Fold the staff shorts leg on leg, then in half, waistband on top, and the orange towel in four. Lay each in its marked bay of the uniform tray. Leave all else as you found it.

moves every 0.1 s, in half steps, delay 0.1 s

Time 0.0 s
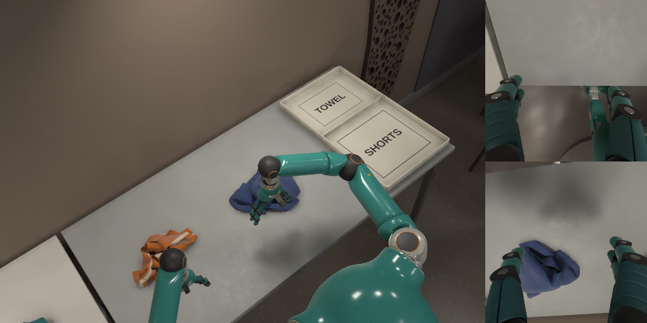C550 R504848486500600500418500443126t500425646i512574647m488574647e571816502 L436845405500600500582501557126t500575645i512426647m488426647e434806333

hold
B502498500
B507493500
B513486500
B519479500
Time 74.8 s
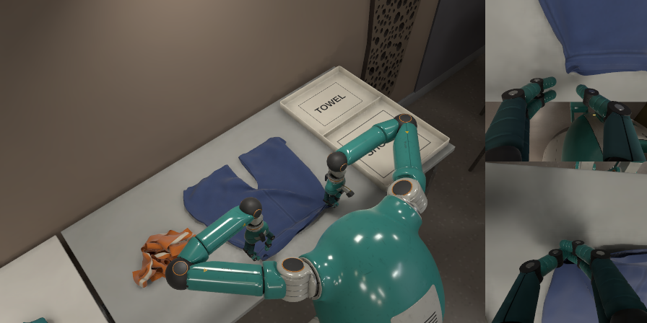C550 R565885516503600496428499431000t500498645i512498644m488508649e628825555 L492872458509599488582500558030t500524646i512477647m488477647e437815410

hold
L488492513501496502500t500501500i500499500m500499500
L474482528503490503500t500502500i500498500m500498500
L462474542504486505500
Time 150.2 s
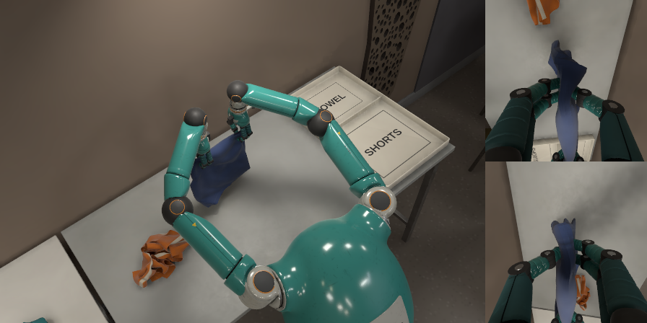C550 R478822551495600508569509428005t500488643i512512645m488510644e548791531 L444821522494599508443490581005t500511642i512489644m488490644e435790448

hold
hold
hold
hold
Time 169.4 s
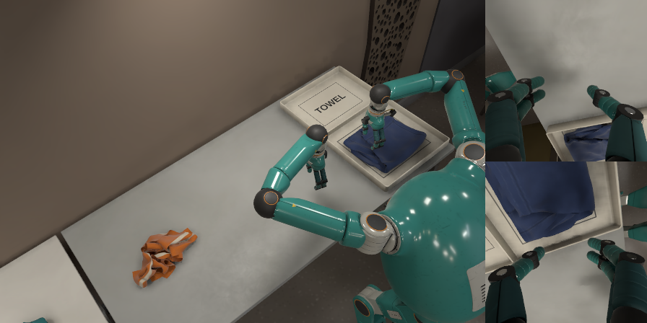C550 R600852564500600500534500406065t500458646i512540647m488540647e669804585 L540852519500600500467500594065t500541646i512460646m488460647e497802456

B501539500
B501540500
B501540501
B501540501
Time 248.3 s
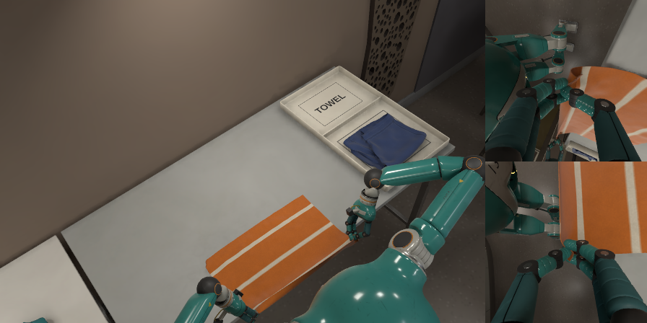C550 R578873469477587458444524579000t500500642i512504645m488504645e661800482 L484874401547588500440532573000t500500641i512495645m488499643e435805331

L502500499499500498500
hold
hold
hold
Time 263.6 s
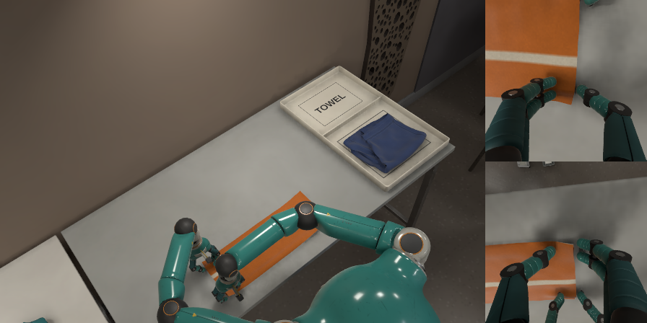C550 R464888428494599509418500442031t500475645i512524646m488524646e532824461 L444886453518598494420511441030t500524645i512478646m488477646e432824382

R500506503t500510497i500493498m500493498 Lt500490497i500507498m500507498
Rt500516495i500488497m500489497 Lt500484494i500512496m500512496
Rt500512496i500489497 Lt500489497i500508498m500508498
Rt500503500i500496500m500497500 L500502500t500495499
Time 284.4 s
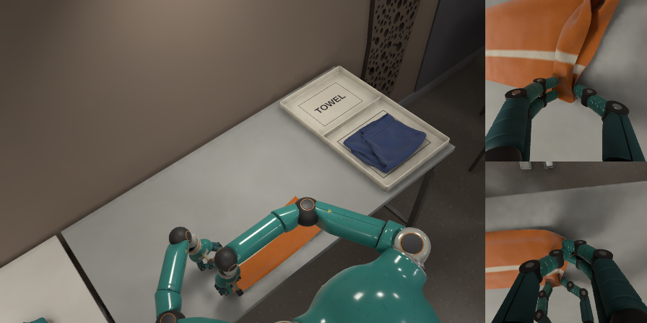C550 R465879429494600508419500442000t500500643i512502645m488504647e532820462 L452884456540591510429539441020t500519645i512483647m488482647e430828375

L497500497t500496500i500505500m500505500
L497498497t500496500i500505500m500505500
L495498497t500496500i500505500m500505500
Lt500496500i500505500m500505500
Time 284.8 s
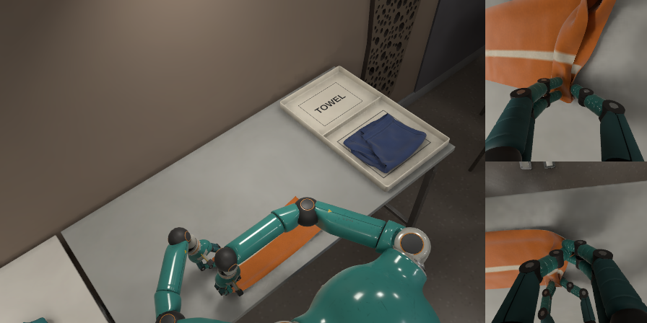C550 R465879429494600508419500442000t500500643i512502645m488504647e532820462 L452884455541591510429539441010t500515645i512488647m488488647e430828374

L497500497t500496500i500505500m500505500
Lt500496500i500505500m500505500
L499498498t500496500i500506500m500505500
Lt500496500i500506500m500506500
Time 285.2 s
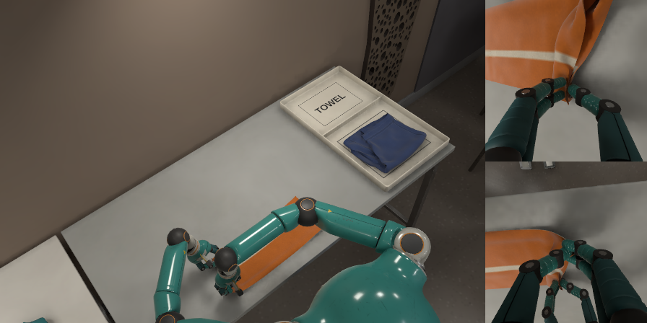C550 R465879429494600508419500442000t500500643i512502645m488504647e532820462 L451884455541591510429539441000t500510645i512493647m488493647e430828374

Lt500495500i500506499m500506499
Lt500494500m500506499
Lt500493497i500507497m500506497
Lt500483491i500515493m500514493
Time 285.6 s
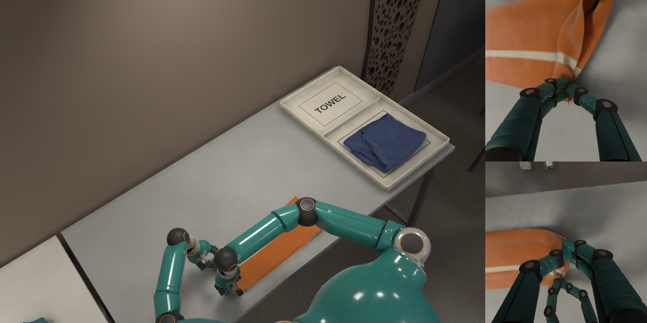C550 R465879429494600508419500442000t500500643i512502645m488504647e532820462 L451884455541591510429539441000t500509647i512495648m488496648e430828374

Lt500473484i500523488m500522488
R501496502 L497494500500500503500t500471482i500524487m500524487
R503490500 L496486498497502505500t500472483
R506484500 L495478497495502507500
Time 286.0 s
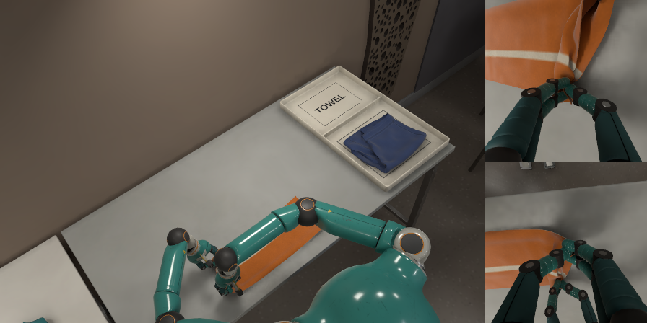C550 R465878429494600508419500442000t500500643i512502645m488504647e532819463 L450882454539592509428537442000t500507646i512498647m488499646e430827374

R507482502 L495472497492502507500m500521488
R507478505 L496468498494502508500
R507476505 L498468501494502508500
R508476503 L501468502494502508500
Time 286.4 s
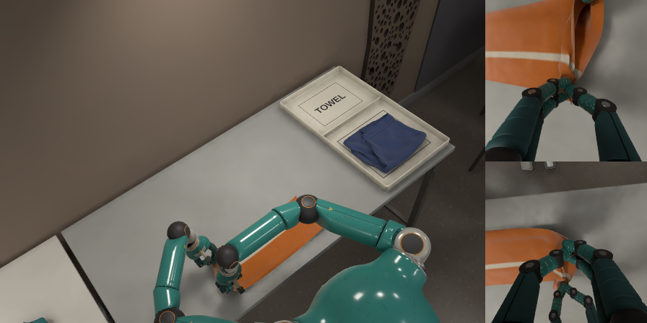C550 R466874429494600508419500442000t500500643i512502645m488504647e533817464 L449877454534594505425531441000t500507646i512499647m488499646e430823377

R508474503 L503468503494502508500
R510472505 L503466503494502508500
R510474505e509476511 L503468503492502507500
R510474505e508478509 L505468506492502507500
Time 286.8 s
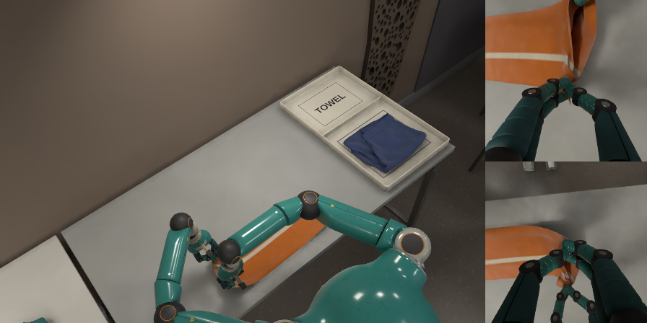C550 R468868430494600508419500442000t500500643i512502645m488504647e534813466 L450869454529596500423523441000t500507646i512499647m488499646e431819380

R508472506 L507468508495502507500
R507476505 L508472506495502507500
R505478503 L507476505495502507500
R505484503 L505482503
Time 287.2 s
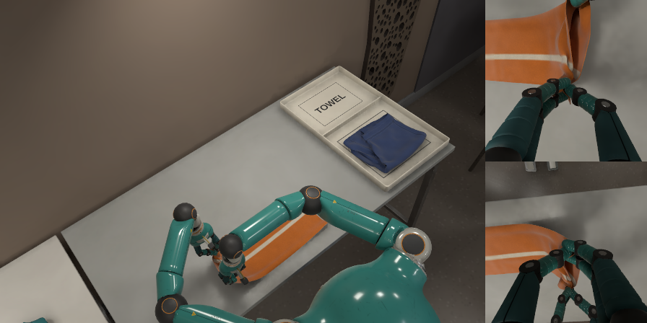C550 R470863431494600508419500442000t500500643i512502645m488504647e535810468 L451863455524597496421517441000t500507646i512499647m488499647e433816384

R505488503 L504488505497500503500
L503494503
R500498500
hold
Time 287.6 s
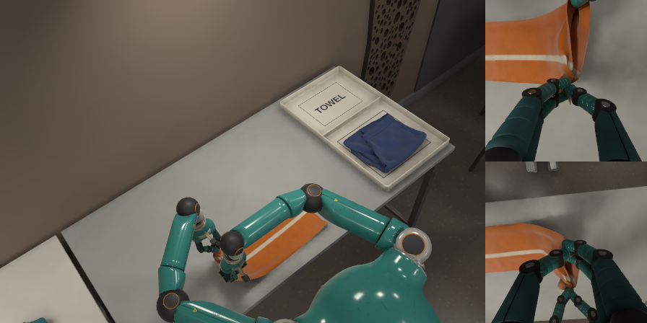C550 R471861432494600508419500442000t500500643i512502645m488504647e536810468 L452861456522597494421514441000t500507646i512499647m488499647e433815386

hold
R508490506 L508492506498500501500
R520482514 L519482515
R530476522501502502500 L528474523498502504500
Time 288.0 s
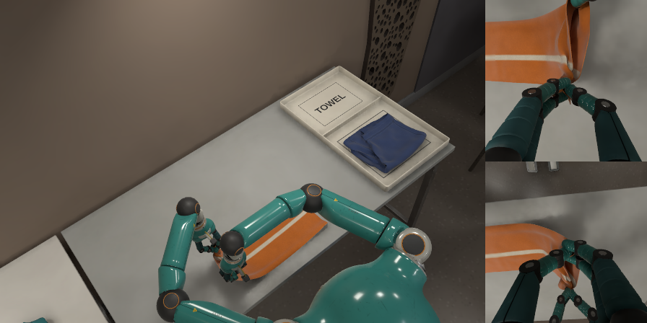C550 R472859432494600508419500442000t500500643i512502645m488504647e537809470 L453860457522597494421514441000t500507645i512499647m488499647e434814388

R534472526 L535472528495502507500
R538472528 L539474529495502507500
R541478531 L541476531495502507500
R541482531 L541480531495502507500
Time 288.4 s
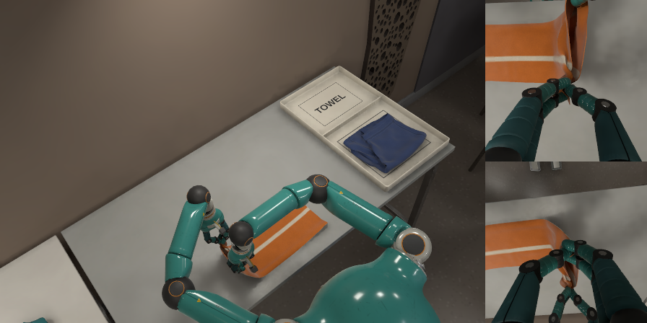C550 R481853439493599509418500443000t500500643i512502645m488504647e543806478 L462853463516598490419508442000t500507645i512499647m488499647e439811397

R541484531 L541484531495500507500e530472543
R538486528 L536488529495500507500e530468537
R531490523 L531490526497502505500e528478534
R523494517 L524496519498502504500e521482524
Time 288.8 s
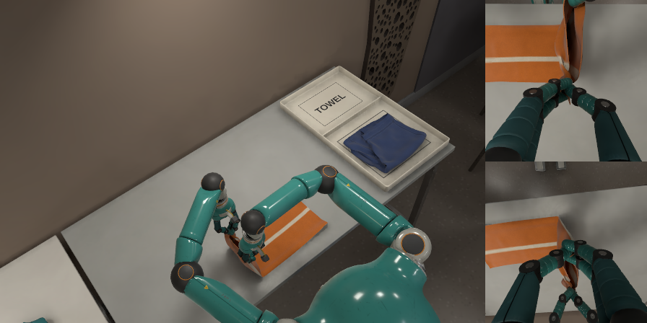C550 R488850445493599509418500443000t500500643i512502645m488504647e550806485 L469851469512598487419502442000t500506645i512502646m488499646e445805406

R516496512 L516496512498500504500e515488514
R508498506 L507496508498500501500e509490508
Le504498505
R500500500
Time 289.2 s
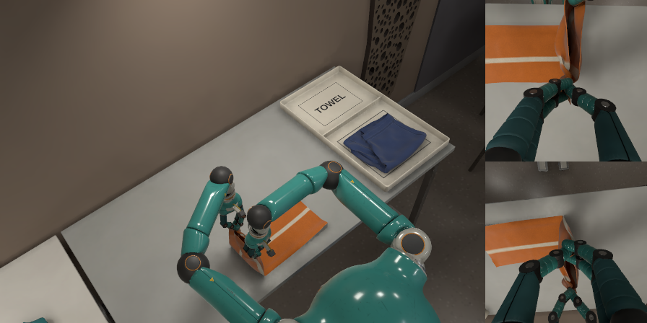C550 R491850447494599509418500443000t500500643i512502645m488504647e552805487 L471850471510598485418500442000t500506645i512502646m488499646e448803408

L500500500
hold
hold
hold
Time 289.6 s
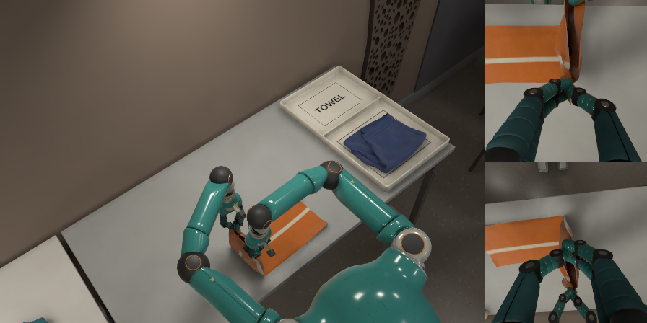C550 R491850447494599509418500443000t500500643i512502645m488504647e552805487 L472850471510598485418500442000t500506645i512502646m488499646e447804408

B500499500
B500494500
B501488500
B502482500
B502476500
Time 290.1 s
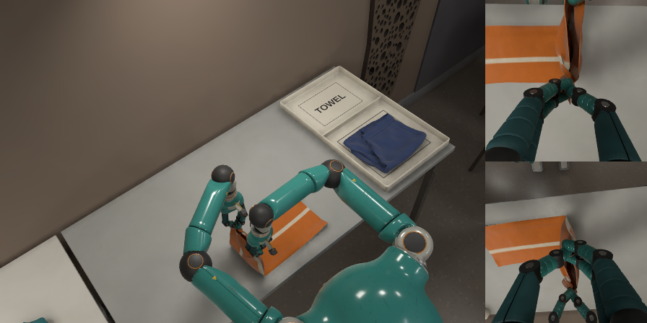C550 R494850450494599509418500443000t500500643i512502645m488504647e556805490 L475850474510598485418500442000t500506645i512502646m488499646e451804411

B502471500
B502468500
B502466500
B503466500
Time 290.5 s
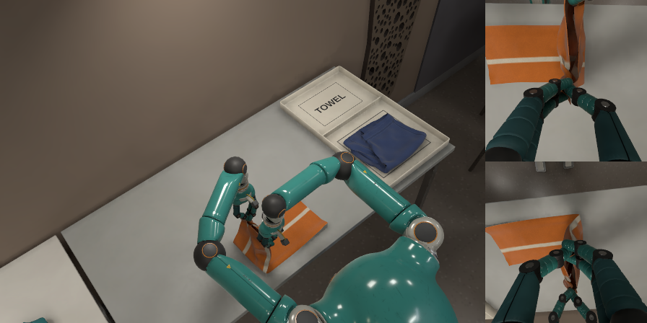C550 R505850458494599509418500443000t500500643i512502645m488504647e566805498 L486850483510598485418500442000t500506645i512502646m488499646e461804420

B503466500
B502467500
B502469500
B502473500
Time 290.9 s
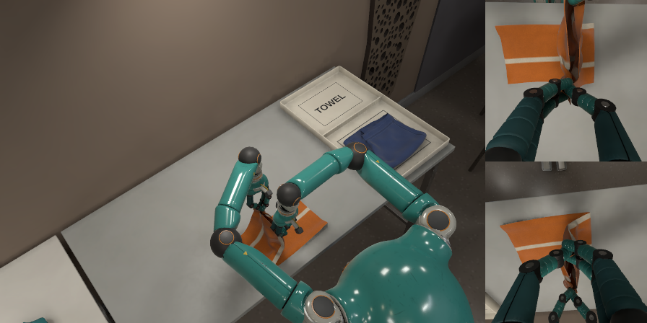C550 R516850468494599509418500443000t500500643i512502645m488504647e577805508 L497850492510598485418500442000t500506645i512502646m488499646e473804429

B502478500
B501483500
B501489500
hold
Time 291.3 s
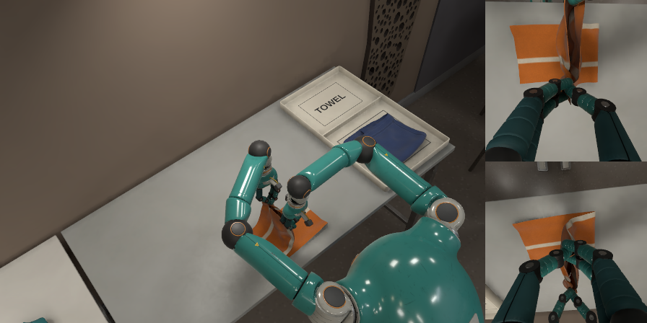C550 R523850473494599509418500443000t500500643i512502645m488504647e583805513 L503850498510598485418500442000t500506645i512502646m488499646e479804434

hold
hold
hold
hold
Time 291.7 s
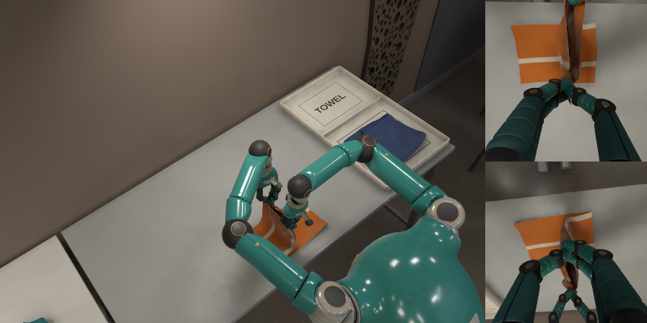C550 R522850473494599509418500443000t500500643i512502645m488504647e583805513 L502850497510598485418500442000t500506645i512502646m488499646e479804434

hold
hold
hold
hold
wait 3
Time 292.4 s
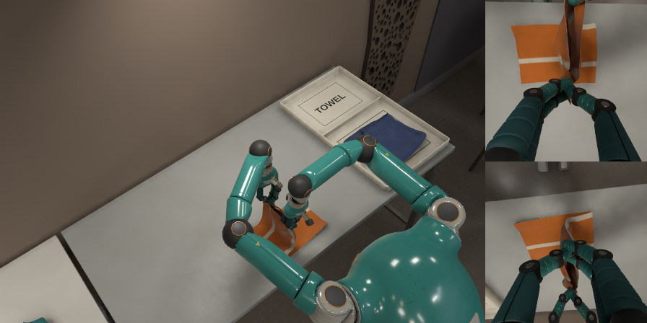C550 R522850473494599509418500443000t500500643i512502645m488504647e583805513 L503850497510598485418500442000t500506645i512502646m488499646e479804434

hold
R508506506498500501500 L508506506498500501500
R516514512497498503500 L516514512498500504500
R523522517497498503500 L523522517498502504500
R528526520497498505500 L527526522498502504500
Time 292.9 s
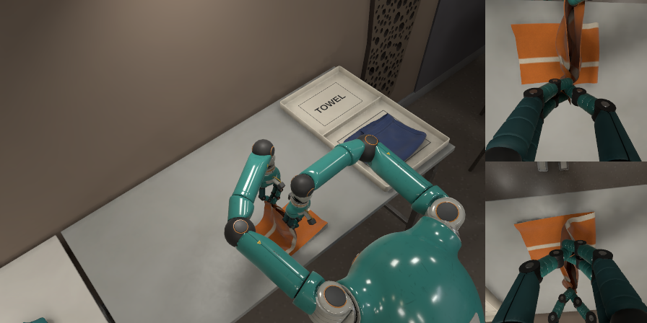C550 R525853475492599507419498442000t500500643i512502645m488504647e587808516 L506853500508598484418498443000t500506645i512502646m488499646e481804438

R530528522497498505500 L528530520498500507500
R528528523495498504500 L530530522498500507500
R528528520495498504500 L530530522498502504500
R528530520495498504500 L527530522498502504500
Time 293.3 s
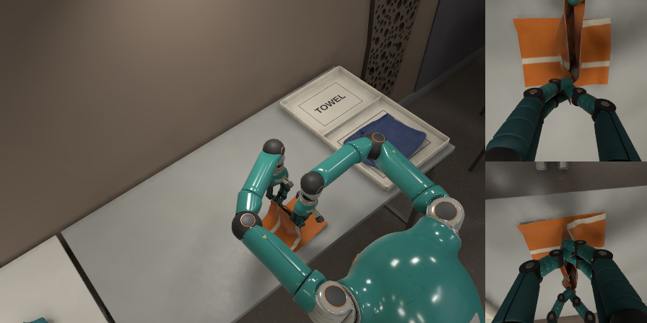C550 R531859480488599504420493441000t500500643i512502645m488504647e596813523 L512859504504598482418493443000t500506645i512502646m488499647e486807444

R527530522495498504500 L526530520498502507500
R526530520497498505500 L528532520498500507500
R527530519497496505500 L528532520498500507500
R527532519497496505500 L526532520498500507500
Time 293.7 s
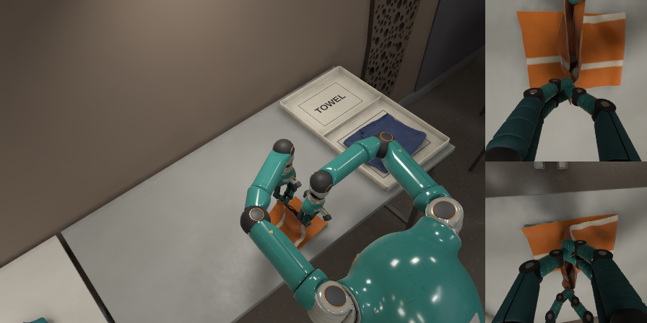C550 R538867485484599501422488439000t500500643i512502645m488505647e605819528 L518867509498598480418487444000t500506645i512502646m488499647e493810450

R526532520497498505500t500507497 L526532520498498504500
R526532520497498505500 L526534517498498504500
R526534520495496507500 L524534519498500507500
R524534519495496507500i500494497 L524532519498500507500
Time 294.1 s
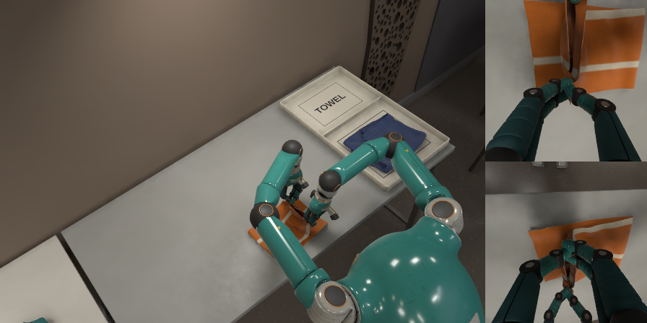C550 R543873488480598498423483438000t500500643i512502645m488505647e615825531 L523873513495598478419483443000t500506645i512502646m488499647e501814455

R522530516495498504500m500490495 L523528517500500506500
R519524513497498503500 L518526514498500504500
R514518509 L514520509500500503500
R509514508500500503500 L511514506
